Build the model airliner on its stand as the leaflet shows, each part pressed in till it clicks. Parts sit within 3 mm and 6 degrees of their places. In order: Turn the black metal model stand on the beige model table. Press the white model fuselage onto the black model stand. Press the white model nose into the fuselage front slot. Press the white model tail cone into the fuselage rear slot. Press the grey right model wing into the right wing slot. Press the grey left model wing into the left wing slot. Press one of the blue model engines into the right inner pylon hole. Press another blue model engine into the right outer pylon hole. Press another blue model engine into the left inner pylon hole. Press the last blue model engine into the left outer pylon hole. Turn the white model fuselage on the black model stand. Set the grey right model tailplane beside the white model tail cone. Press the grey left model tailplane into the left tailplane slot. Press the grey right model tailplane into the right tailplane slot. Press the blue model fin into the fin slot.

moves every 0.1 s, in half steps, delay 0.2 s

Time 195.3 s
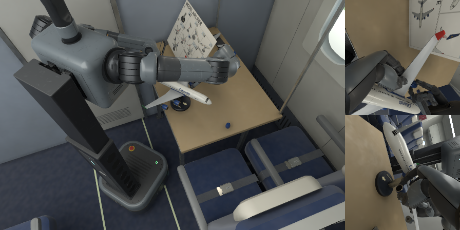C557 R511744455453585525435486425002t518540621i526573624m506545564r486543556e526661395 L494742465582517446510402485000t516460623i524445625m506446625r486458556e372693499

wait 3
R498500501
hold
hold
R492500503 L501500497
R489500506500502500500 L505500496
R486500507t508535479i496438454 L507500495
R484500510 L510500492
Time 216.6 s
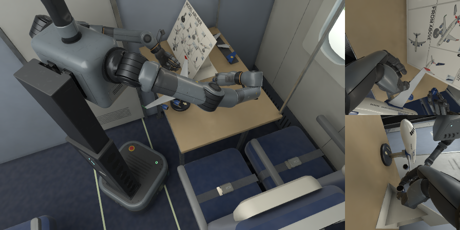C557 R538744461467568565406483469002t520540620i526573624m506545564r486543556e520679387 L489741485582517446511402485019t517471623i525435624m506435625r487460566e366691502

R428492535497450499500
R427496521498456501500
R431500510498464501500
R447504507498472501500
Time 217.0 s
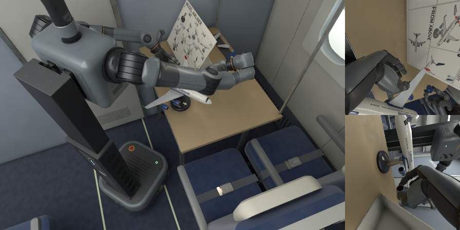C557 R523742468446570547423483438002t520540620i526573624m506545564r486543556e519678401 L489741486582517446511402485019t517471623i525435624m506435625r487460566e366691502

R462504507498480501500
R481504505498490501500
R494502500500496500500t507536477
hold
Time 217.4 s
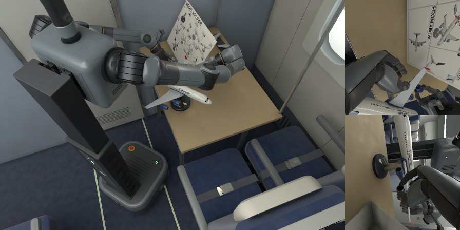C557 R514743469439570538434482427002t520540620i526573624m506545564r486543556e518678404 L489741485582517446511402485019t517471623i525435624m506435625r487460566e366691502

hold
R500498500
hold
R501498502
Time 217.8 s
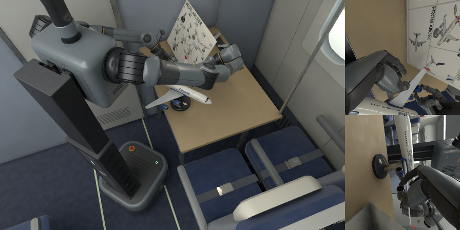C557 R514743469439570537434482427001t517540620i526572624m506545564r486543556e518678404 L489741485582517446511402485019t517471623i525435624m506435625r487460566e366691502

hold
hold
hold
R500502500499496498500 L511500490
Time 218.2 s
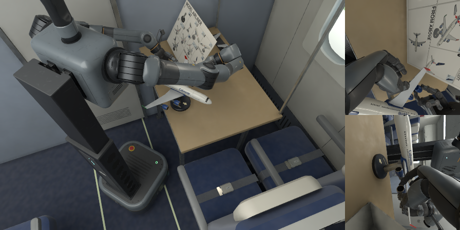C557 R514743469439570537434482427001t517540620i526572624m506545564r486543556e518678404 L489741485582517446511402485019t517471623i525435624m506435625r487460566e366691502

R501506502496492495500 L523500481499498498500
R501504502497492497500 L528500477
L525500482501498497500
R502500499 L522500484
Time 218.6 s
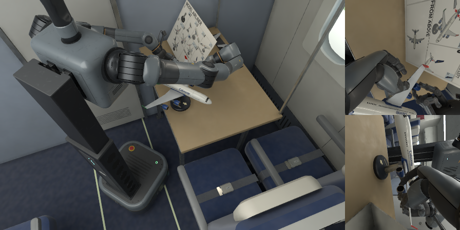C557 R514744469439572534437482424001t517540620i526572624m506545564r486543556e517678407 L492741482583516446510402485019t517471623i525435624m506435625r487460566e369691501

Rt510535478i496438455 L517500487t500497500i500502500m500503500
L511498490t500495500i500504500m500505500
L505500496m500505500
Lt500496500i500504500m500505500
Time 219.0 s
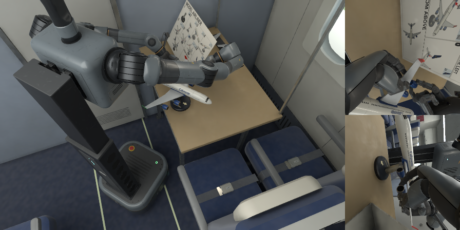C557 R515744469439572534437482424002t518540620i526572624m506545564r486543556e517678407 L496741480583516447509402485015t517469624i525437624m506437625r487460566e373691501

L503498497t500496500i500504500m500505500
Lt500496500i500504500m500505500
Lt500496500i500505500m500505500
Lt500501500i500505500m500505500
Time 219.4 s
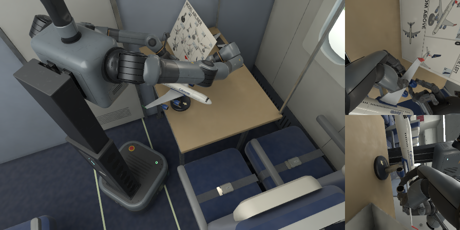C557 R515744469439572533437482424002t518540620i526572624m506545564r486543556e517678407 L497741479583516447509402485005t517464624i525442625m506443625r487460566e373691500

Li500505500m500501500
Lt501490496i500504498m500505497
Lt504467485i499514493m500515491r500499498
Lt508452469i498524486m500524484r500500497
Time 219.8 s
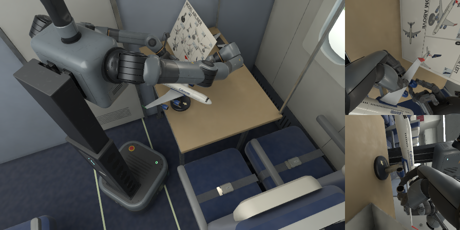C557 R515744469439572533437482424002t518540620i526572624m506545564r486543556e517678407 L497741479583516447509402485002t517464623i524445625m506446625r487460566e373692500

Lt509451466i498526485m500525483
Lt508458473i498524487m500523485r500500497
Lt507464480i498520490m500520488r500500497
hold
